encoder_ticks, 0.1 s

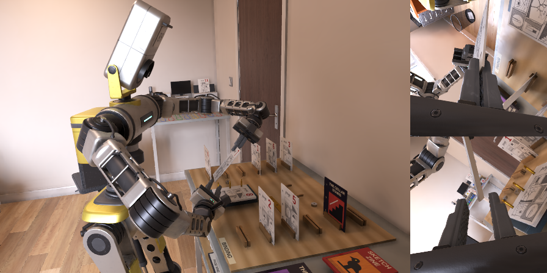R joints 64 41 -119 106 -129 -44 -135, 324 28 141, 11 98 16, 73 3 -69, 26. L joints 77 54 -80 86 -45 94 -39, 391 184 228, -49 -63 -60, 75 4 -66, 1. Torso joints 464. Base. Camera 470 -940 604, -17 95 -27, 99 16 -5
2774,2509,692,3252,581,1551,507,26,2927,2659,1142,3029,1539,3122,1609,1,464,0,0,2048

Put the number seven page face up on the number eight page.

2762,2485,717,3248,593,1569,483,26,2925,2657,1141,3018,1543,3136,1604,0,464,0,0,2048
